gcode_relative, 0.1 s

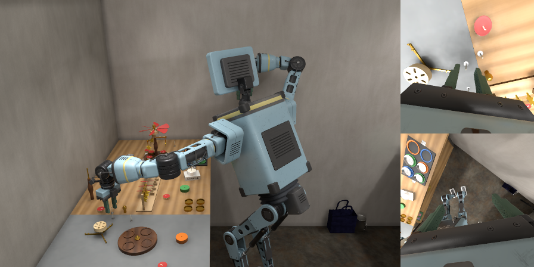R 341 -265 1187, 0 0 -100, 0 -100 0, 110. L 310 756 856, -1 1 -100, 25 -97 -1, 34. Base. Camera -978 1348 1779, 68 -63 -38, -69 -73 -3

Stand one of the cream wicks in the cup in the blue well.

T2 G91 G1 X-0.7 Y0.7 Z-6.1
